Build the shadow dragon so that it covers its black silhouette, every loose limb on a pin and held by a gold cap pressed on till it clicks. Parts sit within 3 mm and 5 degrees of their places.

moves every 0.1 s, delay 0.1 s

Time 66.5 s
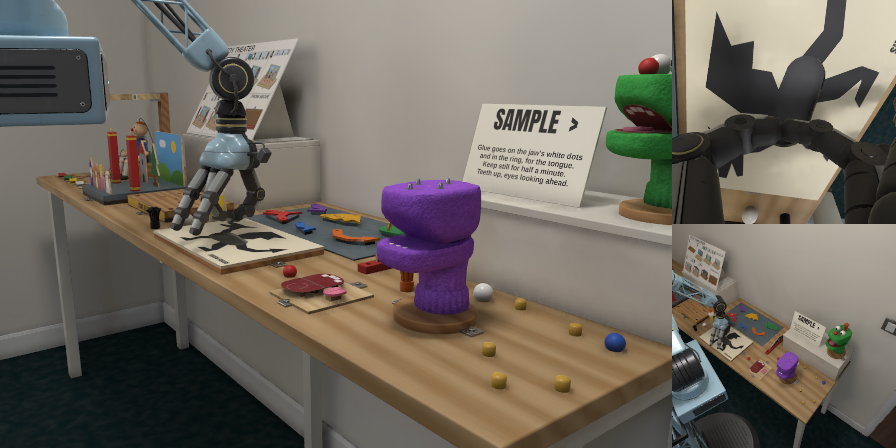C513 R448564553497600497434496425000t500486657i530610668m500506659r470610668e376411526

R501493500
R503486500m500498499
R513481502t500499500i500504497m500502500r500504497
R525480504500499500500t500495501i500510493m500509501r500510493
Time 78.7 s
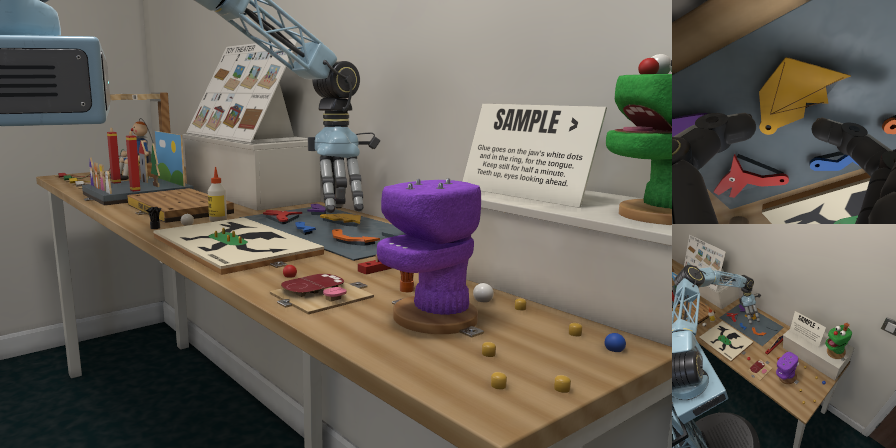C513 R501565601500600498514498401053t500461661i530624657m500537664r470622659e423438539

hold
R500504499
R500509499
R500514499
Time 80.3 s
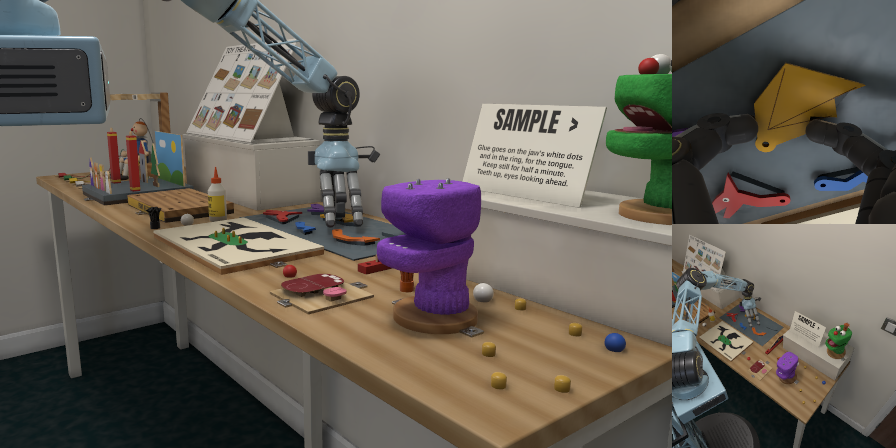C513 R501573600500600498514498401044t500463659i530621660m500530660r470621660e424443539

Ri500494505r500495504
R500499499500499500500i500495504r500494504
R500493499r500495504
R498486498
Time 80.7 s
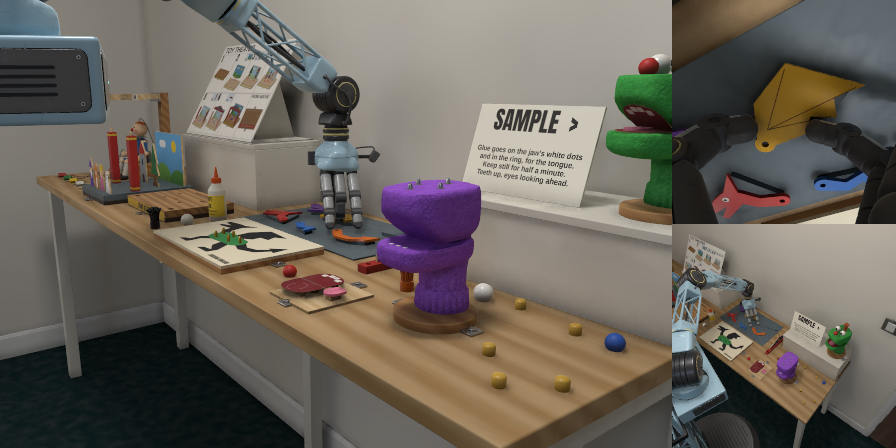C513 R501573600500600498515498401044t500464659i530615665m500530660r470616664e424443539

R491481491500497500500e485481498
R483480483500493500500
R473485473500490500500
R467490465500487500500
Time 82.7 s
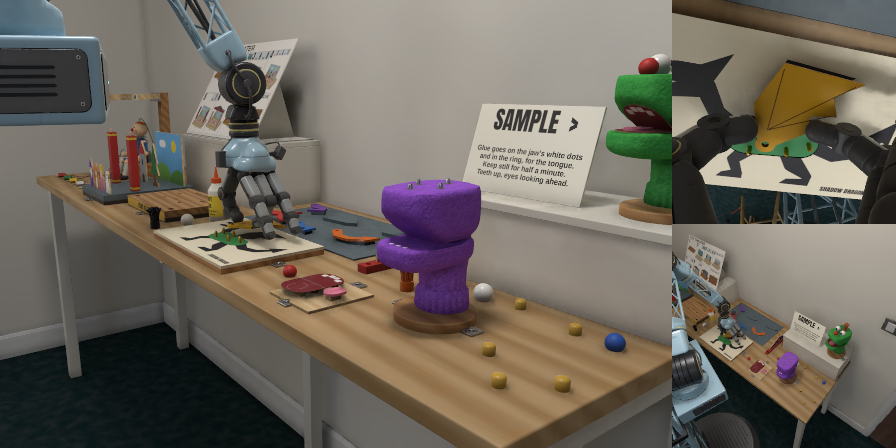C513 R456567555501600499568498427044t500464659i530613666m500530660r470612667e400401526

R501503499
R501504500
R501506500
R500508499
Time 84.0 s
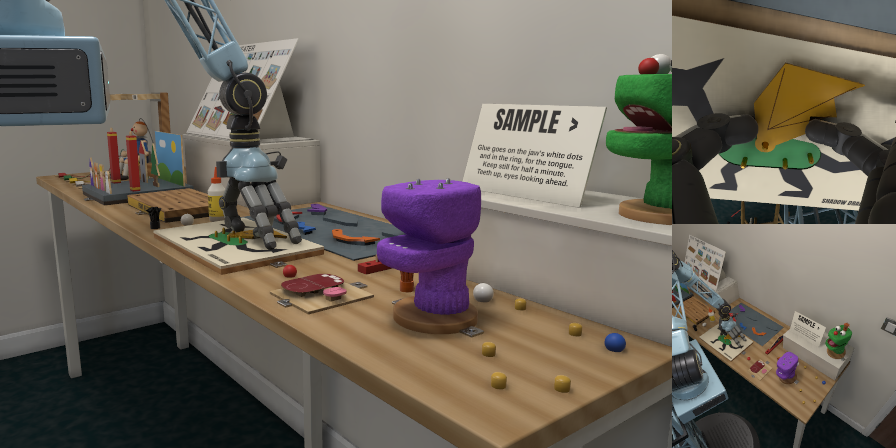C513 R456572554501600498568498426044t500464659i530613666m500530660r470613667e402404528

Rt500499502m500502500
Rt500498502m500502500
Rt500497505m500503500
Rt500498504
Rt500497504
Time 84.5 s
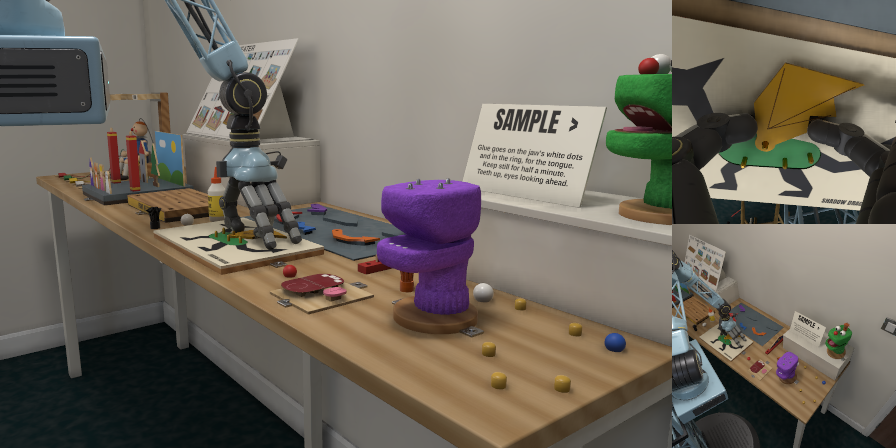C513 R456571554501600499568498426048t500463662i530613666m500533660r470613667e402403527

R500501500t500495503
hold
Rt500496500
Rt500495500
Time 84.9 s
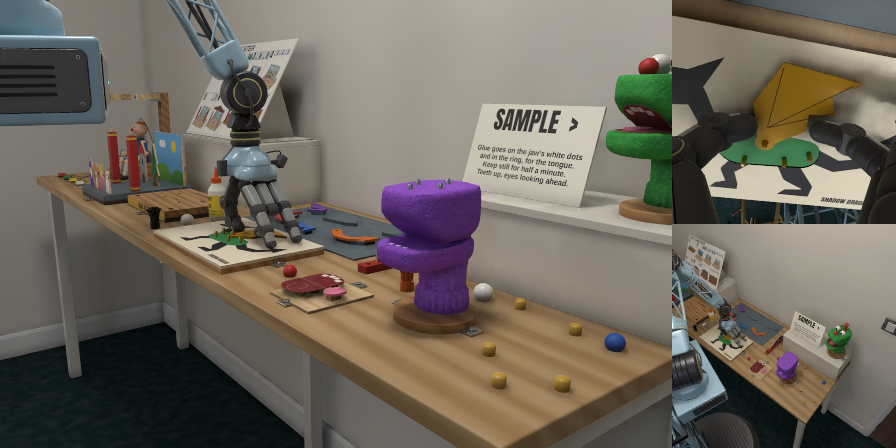C513 R457571554501600499568499426049t500462663i530613666m500534660r470613667e403403527

Rt500498497
Rt500497498
Rt500498498
R500499500t500499501
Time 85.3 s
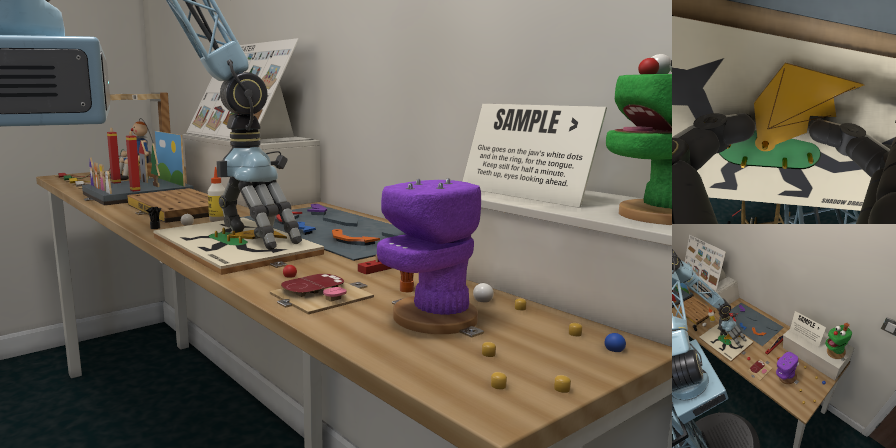C513 R457572554501600499568498426051t500460660i530613666m500534660r470613666e403403527

R500493500t500502502
R501486502500499500500t500504499i500511491m500498500r500512490
R503481511500496500500t500508497m500495500
R506480522500493499500t500510497m500491500
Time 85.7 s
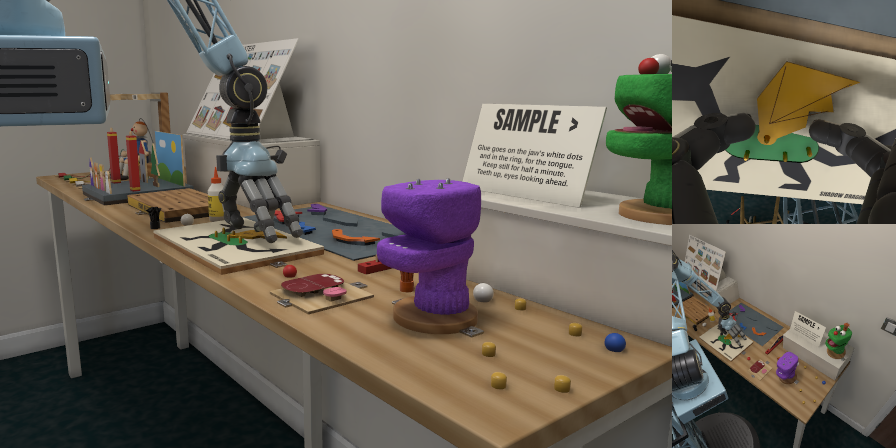C513 R457566556501600499569498428047t500462660i530620661m500533660r470620660e401401526

R508485536499488499500t500512498i500504496m500495500
R511491547499483499500m500495500e492518509
R512496552499482498500t500503499m500499499e496524512
R513498553499482498500t500501499i500497503m500498499r500498503e502525512
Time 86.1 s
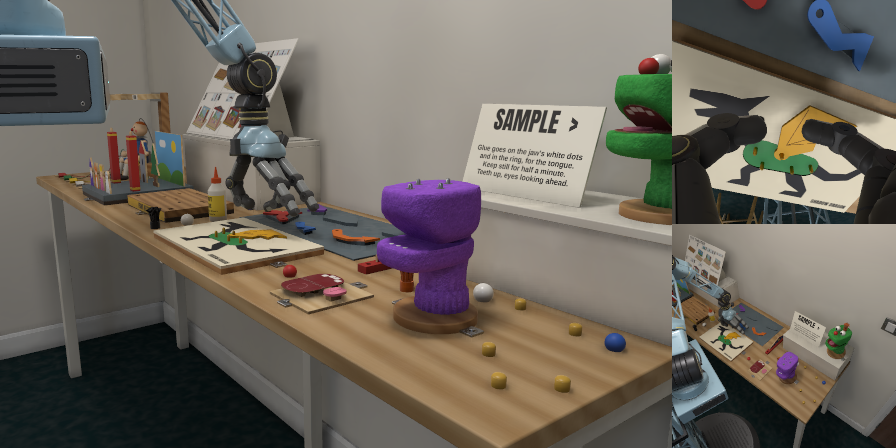C513 R461562575503600497584496445030t500473658i530624657m500526660r470624657e397407529

R513499553499482498500t500501500i500501500m500497500r500501500
R513500551500482498500t500498500m500499500r500500501
R511502546501484498500t500500499i500497503m500498500r500496503
R509504539501486499500t500502500i500500499m500499500r500499500
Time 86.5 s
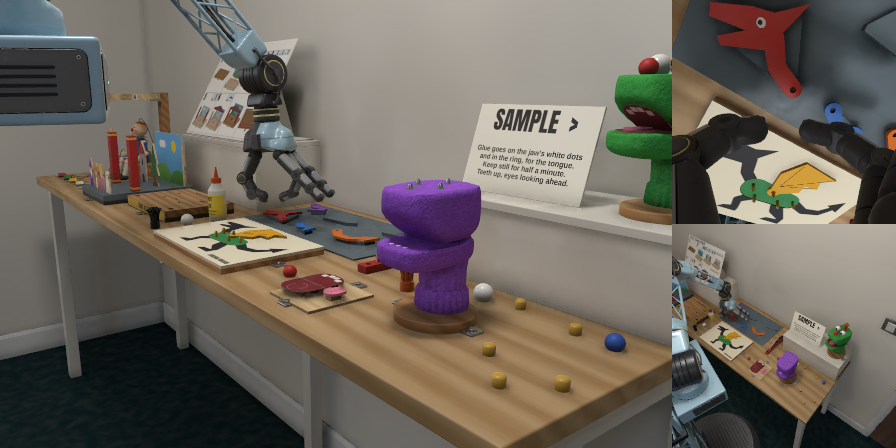C513 R466562594507600497594493467029t500472658i530624658m500524660r470625657e400416533

R507508528501491499500t500502499i500500499m500498499r500500499
R504510517501495499500t500501500i500503497m500499500r500506495
R501507507501497500500m500499500r500506495
R500502502501499500500t500501500i500502498m500498500r500503497
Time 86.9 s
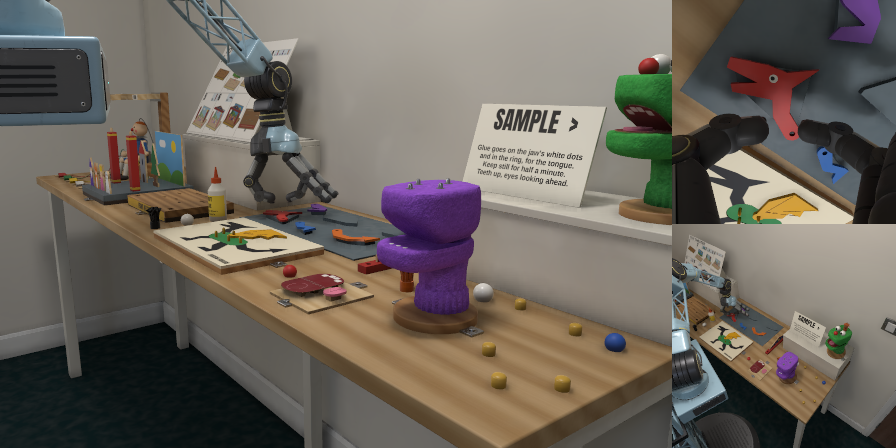C513 R468565605508600497597491479026t500474657i530620661m500523659r470620661e404425536

Rt500500501i500505496m500500501r500503497
Rt500501501i500503497
R500500499t500501500i500503497
R501504499i500505496
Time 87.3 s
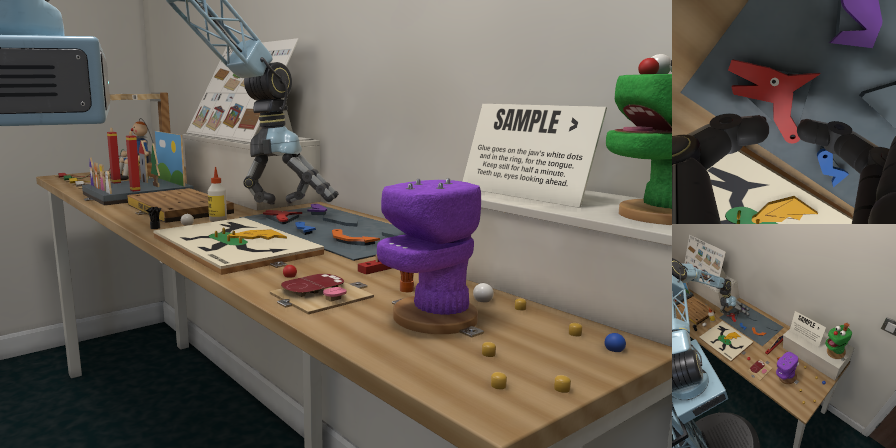C513 R468565605508600498597491479026t500474658i530620661m500523660r470624657e404425536

R501509498500501500500i500505496
R501514498
R500515499i500504496
R500512500i500502498
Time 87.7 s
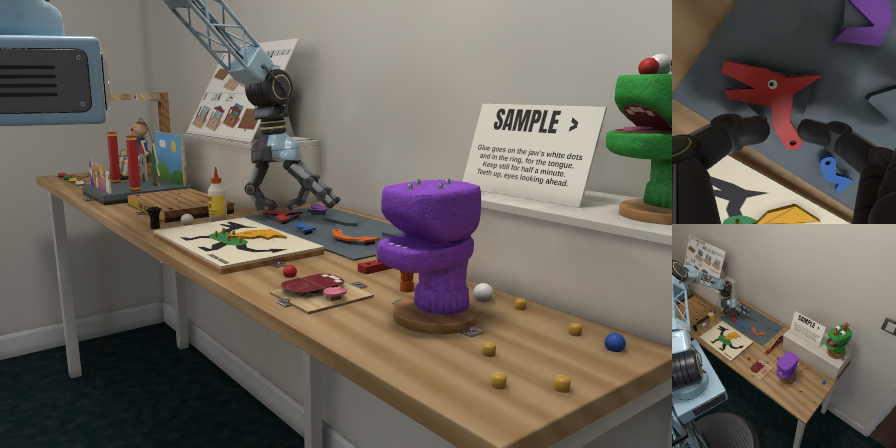C513 R469571605508600498597491478025t500475658i530624658m500523660r470624657e405428537

R500508500t500502500i500501499m500498500
R500504500t500505500m500495500
Rm500495500
Rt500504500m500495500
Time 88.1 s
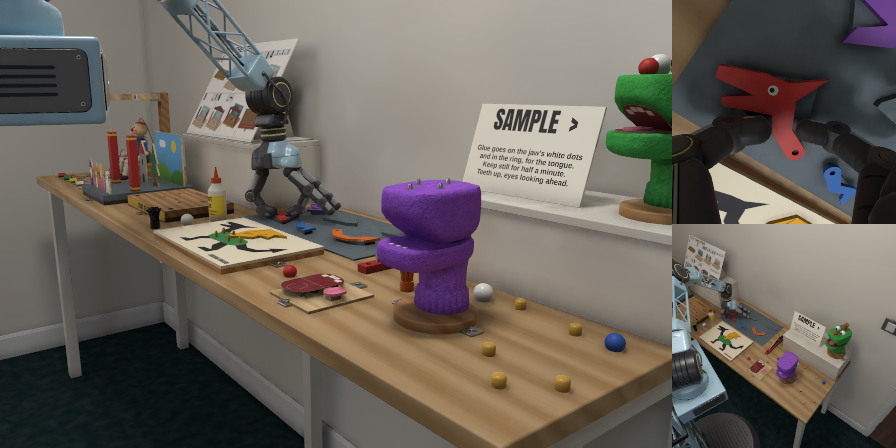C513 R469573605508600498597491478018t500478658i530625657m500519660r470624657e406430538

Rt500503500m500495500
Rt500503500m500495500
R500500499t500503500m500495500
Rt500500499i500499501m500498498r500499501
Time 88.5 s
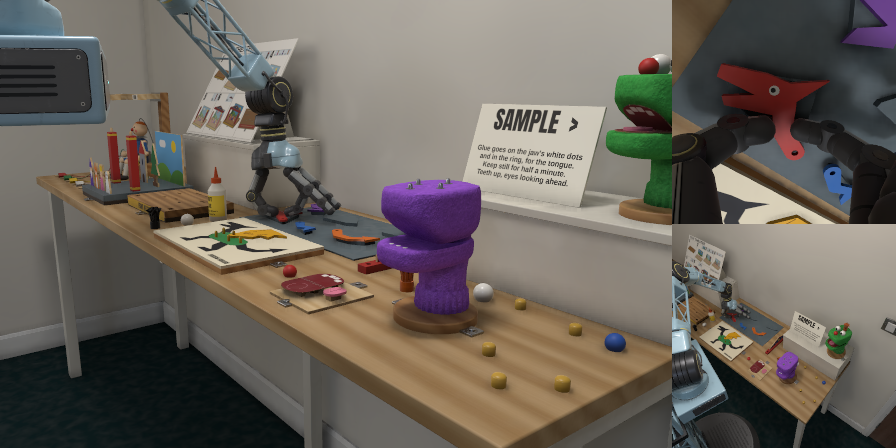C513 R469573605508600498597491478013t500480658i530625657m500516661r470624657e406430538

Ri500495504m500498498r500496504
Ri500495505r500494505
Ri500495504
R500498500i500495504r500498502
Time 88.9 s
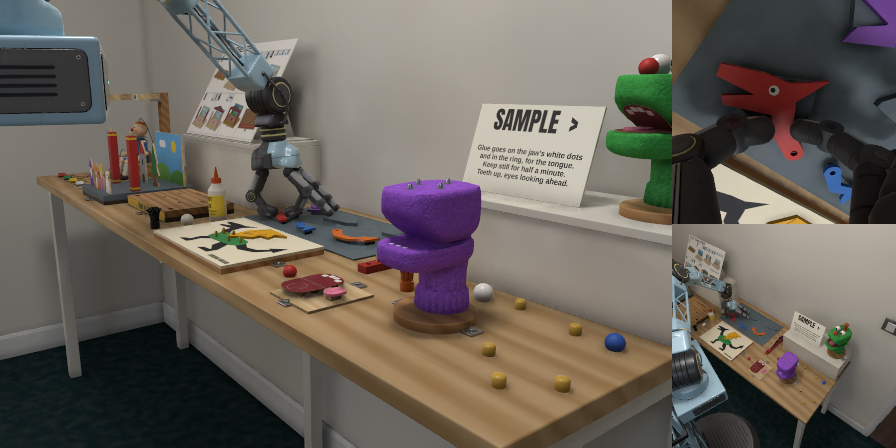C513 R469573604508600498597491478013t500479658i530620661m500516660r470619662e406430538

R500493500r500497502e496497499
R498486498501501500500e492490497
R492482489500503500500i500498501m500498499r500498501e488481494
R486481478500506500500r500499501e483474491
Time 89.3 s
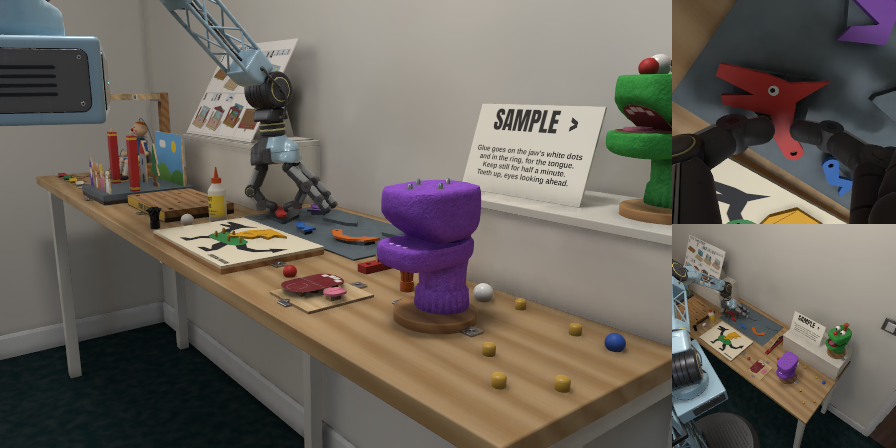C513 R467568603508600498597492476013t500479658i530616664m500516660r470616664e403426536

R478486468500510500500
R471491459499513500500
R468496455499514500500
R469498455499514500500
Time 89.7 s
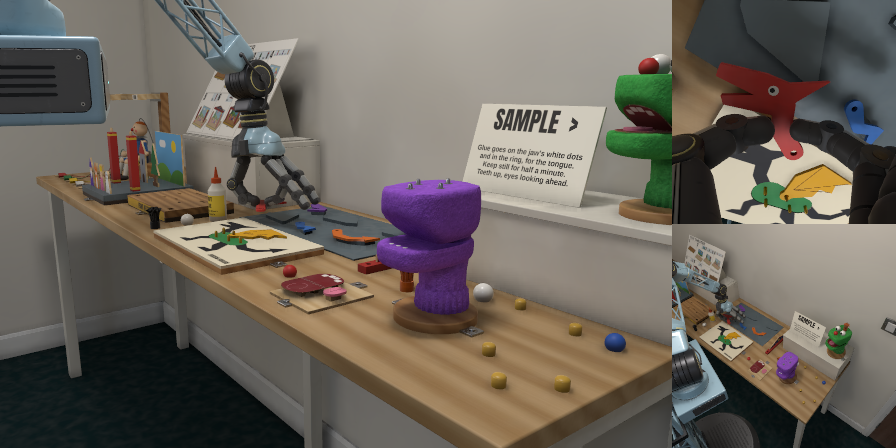C513 R458564589508600497592492462013t500479658i530615664m500515660r470616664e395416532

R472501459499513500500
R476503465499511500500e479489491
R483507475499508500500e485497495
R490509485499505500500e492502499
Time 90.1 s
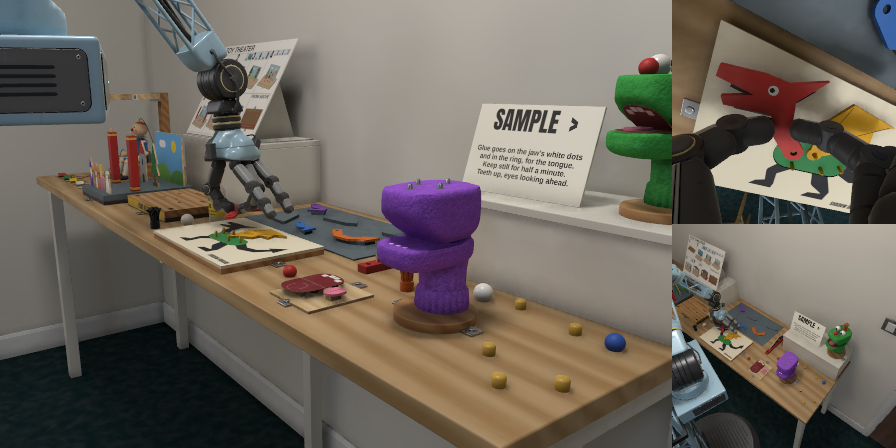C513 R446565572507600496583492445013t500479658i530615664m500515660r470616664e384407527

R496507493e497503501
Re499502501
hold
hold
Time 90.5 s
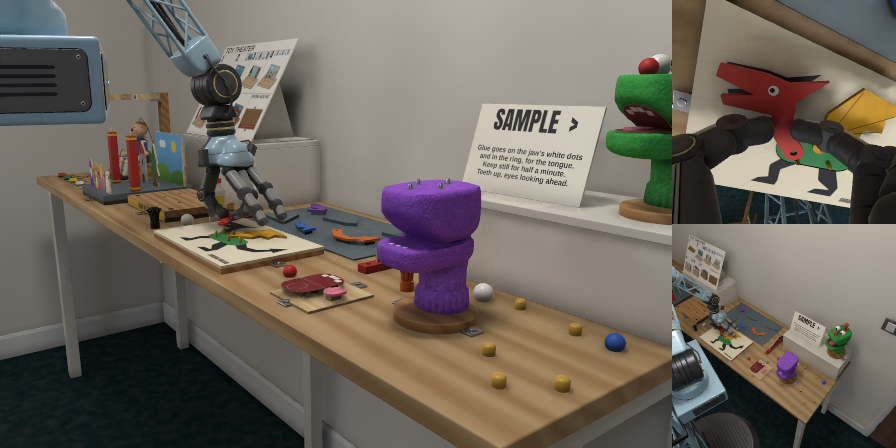C513 R444567570507600495582491443013t500479658i530615664m500515660r470616664e383408527

R500501500500499501500
R500504499500498501500
R501506499500498501500
R500508499
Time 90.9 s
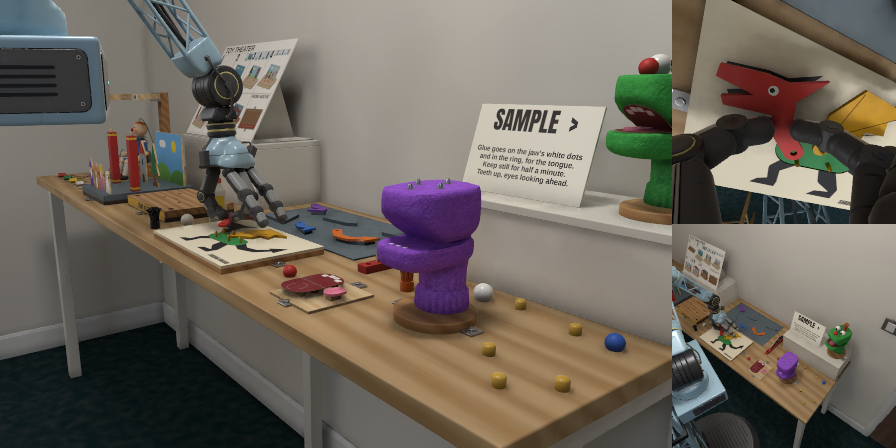C513 R444568570507600495583492445013t500479658i530615664m500515660r470616664e384408527

R500508500
R500508500
R500505500
hold
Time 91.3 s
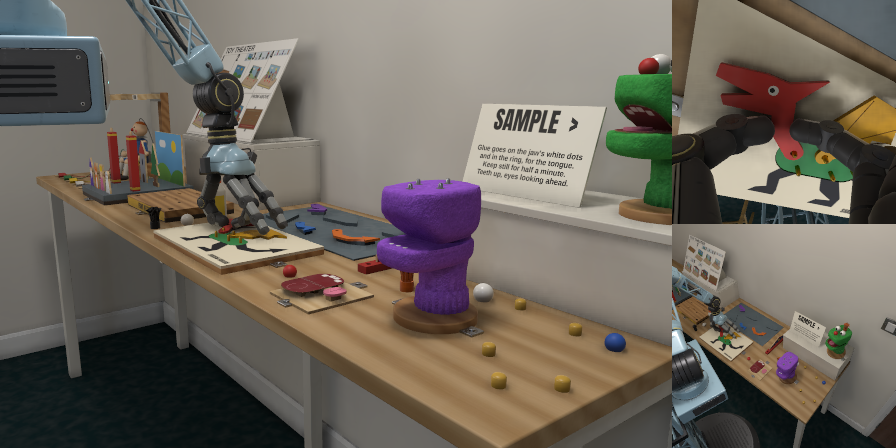C513 R444572570506600495583492445013t500479658i530615664m500515660r470616664e386410529

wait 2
R500499500m500499500
Rt500499500m500501500
hold
Rt500498500m500502500
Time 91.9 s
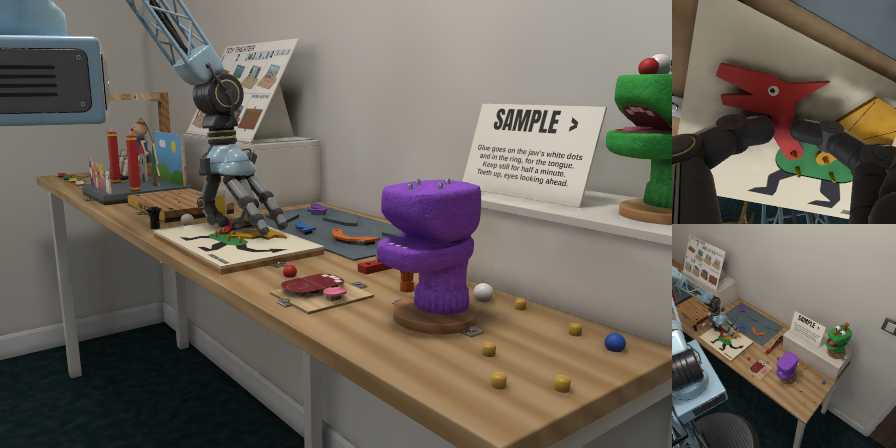C513 R444572570506600495583492445014t500479658i530615664m500516660r470616664e386411529

Rt500496500i500504497m500505500r500504497
Ri500506495m500506500r500506495
Rt500498500i500507494r500507494
Ri500506496
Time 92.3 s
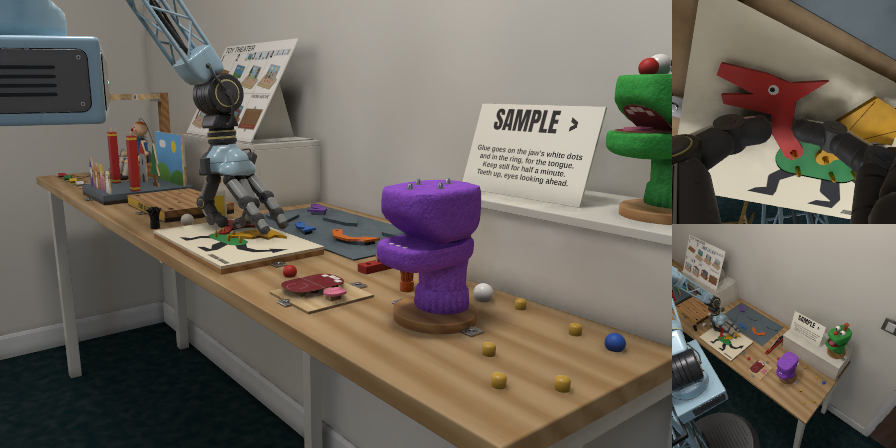C513 R444572570506600495583492445021t500476658i530618662m500520660r470619662e386411529

R501498499r500504497
R501492500500499500500i500502499
R502485501500497500500t500499500m500501500
R507482503500489500500t500496500m500505500
